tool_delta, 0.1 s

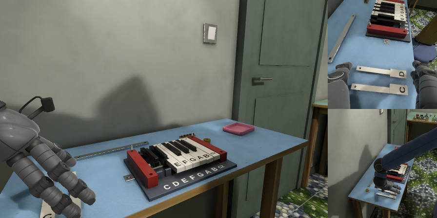R -195 207 318, 51 81 30, 55 -4 -84, 152, tips 0 -92 176, 15 91 178, -15 90 178. Base. Camera 1047, 0 20 98, 100 1 0

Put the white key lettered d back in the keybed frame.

R491499511500500500498t500509500i500492500m500492500
